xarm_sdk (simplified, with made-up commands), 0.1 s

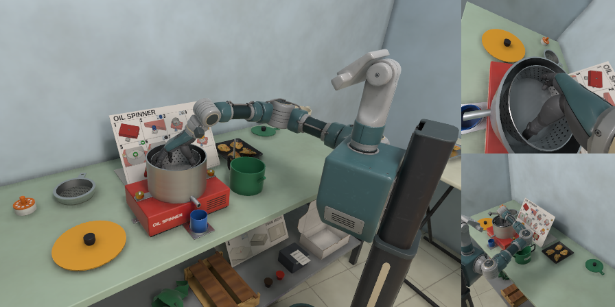R 574 177 944, -5 -2 -100, 79 61 -5, 96, tips 14 -18 121, 24 122 116, 4 99 125, -13 122 116, -30 77 111. Base. Camera -85 820 1488, 50 -73 -46, -80 -59 6
arm.set_servo_cartesian([574.0, 177.2, 943.9, -176.9, -0.9, 127.6])
arm.set_gripper_position(850)
arm.move_thumb(13.6, -17.6, 120.7)
arm.move_index(24.5, 122.0, 116.4)
arm.move_middle(4.2, 99.0, 125.4)
arm.move_ring(-12.6, 121.7, 116.4)
arm.move_little(-29.6, 76.8, 111.1)
base.move(0.0, 0.0, 0.0)

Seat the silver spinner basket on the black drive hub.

arm.set_servo_cartesian([573.0, 177.3, 941.2, -176.5, -0.9, 124.6])
arm.move_thumb(13.4, -33.3, 112.2)
arm.move_index(23.4, 128.4, 111.9)
arm.move_middle(4.2, 98.9, 125.3)
arm.move_ring(-15.2, 129.4, 111.1)
arm.move_little(-29.1, 75.6, 110.6)
base.move(-0.1, -0.1, 0.0)
